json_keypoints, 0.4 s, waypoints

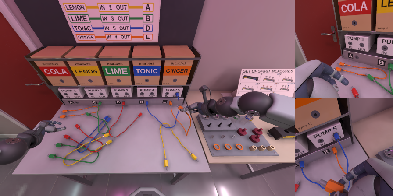R 478 -180 223, 18 80 -57, 66 -53 -54, 5, tips 13 27 104, 13 52 105, 6 38 53, -8 36 47. L 402 413 190, 53 -37 -77, -57 -82 0, 18, tips 13 -18 104, 13 -60 105, 5 -37 62, -8 -34 56. Base. Head 0 45. Camera 133 0 649, 71 0 -71, 0 -100 0
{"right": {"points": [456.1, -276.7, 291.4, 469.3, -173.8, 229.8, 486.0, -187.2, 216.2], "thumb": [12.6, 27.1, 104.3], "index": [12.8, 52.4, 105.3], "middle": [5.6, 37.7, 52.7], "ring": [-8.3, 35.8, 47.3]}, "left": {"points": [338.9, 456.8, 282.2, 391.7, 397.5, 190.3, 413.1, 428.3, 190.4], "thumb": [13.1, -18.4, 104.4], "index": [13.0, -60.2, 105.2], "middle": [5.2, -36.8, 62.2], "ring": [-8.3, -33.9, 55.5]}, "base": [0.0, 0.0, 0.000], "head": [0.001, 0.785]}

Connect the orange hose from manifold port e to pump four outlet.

{"right": {"points": [475.6, -218.6, 253.3, 519.9, -126.9, 189.0, 528.5, -141.1, 177.8], "thumb": [15.3, 44.2, 98.3], "index": [15.5, 35.0, 98.9], "middle": [5.5, 37.7, 52.7], "ring": [-8.2, 35.0, 47.9]}, "left": {"points": [339.5, 457.3, 281.8, 392.2, 398.0, 189.9, 413.6, 428.7, 190.0], "thumb": [13.0, -17.8, 104.5], "index": [12.9, -60.0, 105.2], "middle": [5.2, -36.9, 62.4], "ring": [-8.3, -33.9, 55.4]}, "base": [0.2, 0.1, 0.000]}
